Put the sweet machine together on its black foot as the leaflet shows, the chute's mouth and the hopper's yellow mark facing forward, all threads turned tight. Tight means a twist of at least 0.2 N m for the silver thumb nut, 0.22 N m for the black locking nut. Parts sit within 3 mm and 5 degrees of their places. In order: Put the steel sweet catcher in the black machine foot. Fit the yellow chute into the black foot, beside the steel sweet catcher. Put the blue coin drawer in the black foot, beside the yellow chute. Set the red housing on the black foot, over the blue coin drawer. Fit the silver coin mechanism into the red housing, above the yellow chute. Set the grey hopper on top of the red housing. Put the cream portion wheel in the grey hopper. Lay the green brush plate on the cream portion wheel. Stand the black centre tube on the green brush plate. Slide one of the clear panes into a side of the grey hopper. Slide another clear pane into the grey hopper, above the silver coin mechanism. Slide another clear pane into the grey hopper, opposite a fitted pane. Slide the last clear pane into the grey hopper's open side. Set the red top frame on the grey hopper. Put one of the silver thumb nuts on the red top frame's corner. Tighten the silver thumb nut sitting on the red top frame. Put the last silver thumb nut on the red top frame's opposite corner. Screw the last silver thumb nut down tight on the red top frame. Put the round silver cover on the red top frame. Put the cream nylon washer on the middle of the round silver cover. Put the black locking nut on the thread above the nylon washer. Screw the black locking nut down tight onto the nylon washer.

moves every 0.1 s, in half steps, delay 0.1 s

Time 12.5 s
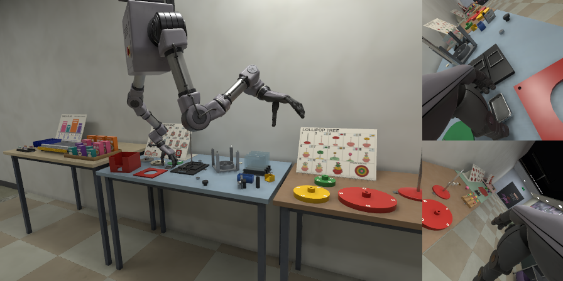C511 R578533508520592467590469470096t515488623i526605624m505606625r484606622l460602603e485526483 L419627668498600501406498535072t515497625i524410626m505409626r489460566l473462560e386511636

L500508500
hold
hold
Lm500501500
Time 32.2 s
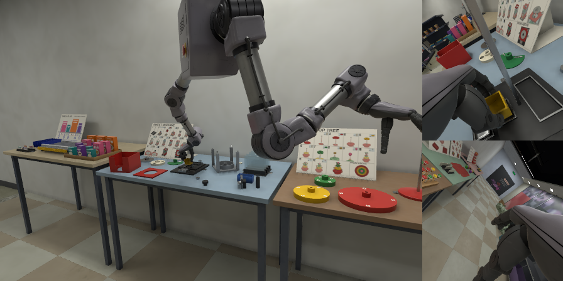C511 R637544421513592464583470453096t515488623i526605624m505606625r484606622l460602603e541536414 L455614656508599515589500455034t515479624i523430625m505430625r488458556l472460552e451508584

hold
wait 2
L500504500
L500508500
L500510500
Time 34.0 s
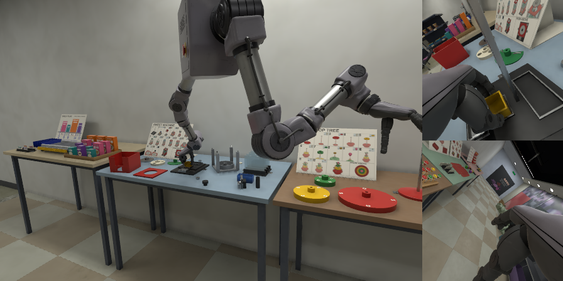C511 R637544421513592464583470453096t515488623i526605624m505606625r484606622l460602603e541536414 L455619657508598516589500455035t515480624i523429625m505430625r488457556l472460551e457514582

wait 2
Li499514497m500513496r500499499l500499499
Lt502482496i499509498m500508498r500499500
Lt500497500i500502500m500502500r500500501l500501500
Lt500501500i500500499m500500499r500501501l500501501
Li500499500m500499500r500501500
Lt500500499i500499500
Li500499500m500499500
Lt500503500i500496500m500496500
Lt500506500i501493500m500492500r500501504l500501503
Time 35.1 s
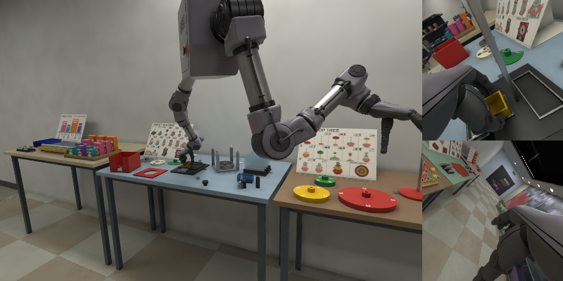C511 R637544421513592464583470453096t515488623i526605624m505606625r484606622l460602603e541536414 L455619657508598516589500455040t514482624i523427625m505427625r488458556l472461552e457514582

Lt500505500m500494500r500501505l500501505
Lt501502500i500497500r500502506
L500492500r500501506l500501504
L500474500l500501503
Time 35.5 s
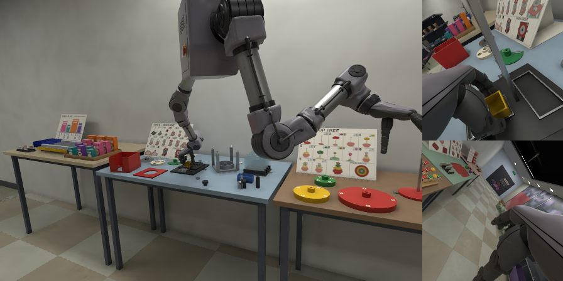C511 R637543421513592464583470453096t515488623i526605624m505606625r484606622l460602603e541536414 L455618657508598516589500455050t515486624i523421625m505421625r489460564l473462557e456514582

L502462500t500499500
L513460494
L526468487r500500501l500500501
L533484482
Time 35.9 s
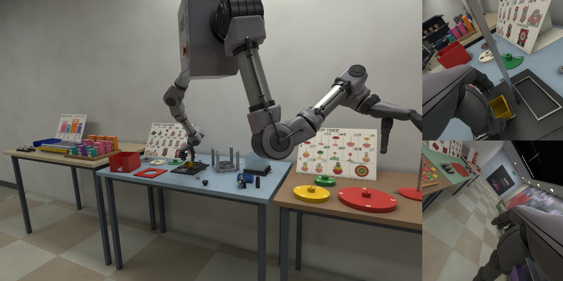C511 R637544421513592464583470453096t515488623i526605624m505606625r484606622l460602603e541536414 L459611655508598516589500455049t515485624i523421625m505421625r489460566l473463559e449506585

L530496486
L517502490
hold
hold
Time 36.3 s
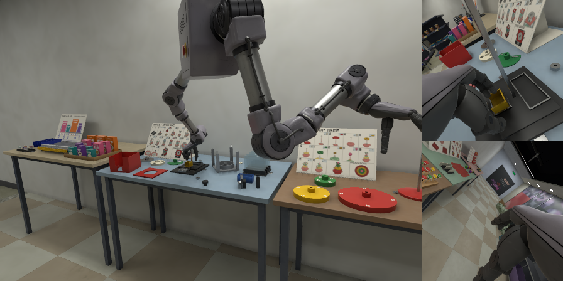C511 R637543421513592464583470453096t515488623i526605624m505606625r484606622l460602603e541536414 L462611653508598516589500455049t515485624i523421625m505421625r489460566l473463560e449506585

hold
hold
L515500478500512500500t500503500i500497500m500497500
L533500452500526500500t500505500i500495500m500495500
L547500423500538500500
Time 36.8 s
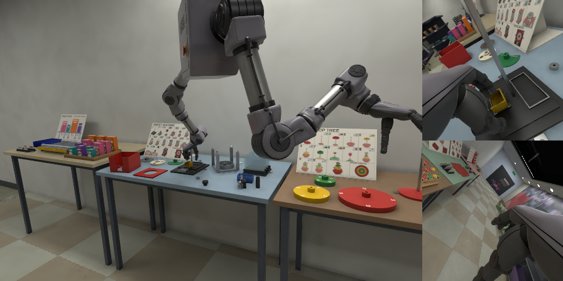C511 R637544421513592464583470453096t515488623i526605624m505606625r484606622l460602603e541536414 L464611650509598515586500450052t515487624i524420625m505420625r489460566l473463560e446505583

L556500411500546500500
L563500404498550502500
L568500402498550502500
L571500405500552500500
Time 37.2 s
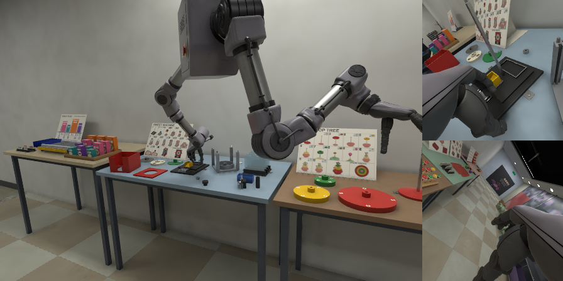C511 R637544421513592464583470453096t515488623i526605624m505606625r484606622l460602603e541536414 L478610629512599510562500421059t515490624i524417625m505416625r489460566l473463560e439506572

L575500407500554500500
L584500418498554500500
L596500430498554500500
L602500445500554500500
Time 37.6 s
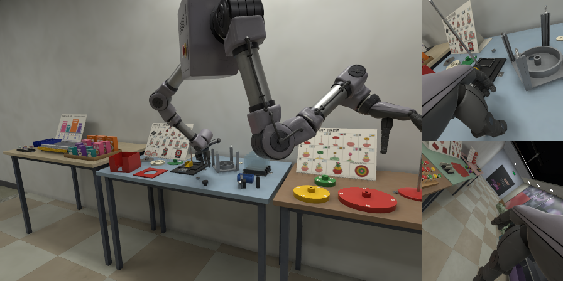C511 R637544421513592464583469453096t515488623i526605624m505606625r484606622l460602603e541536414 L496610611515599505527500404059t515490624i524417625m505416625r489460566l473463560e438512558

L609500452500554500500
L614500459500552500500
L614498465500550500500
L607498468500550500500
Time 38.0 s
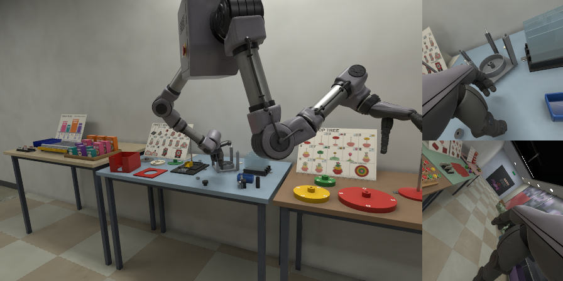C511 R637544421513592464583469453096t515488623i526605624m505606625r484606622l460602603e541536414 L517610602515599500493501400059t515490624i524417625m505416625r489460566l473463560e445520551

L597498471498544502500
L580498476498536500500
L561498482500526500500
L529500492500514500500
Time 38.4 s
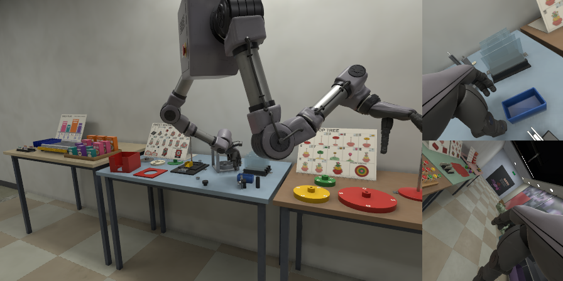C511 R637543421513592464583469453096t515488623i526605624m505606625r484606622l460602603e541536414 L537610596513599495462501407059t515490624i524416625m505416625r489460566l473463560e453526548

hold
hold
hold
hold
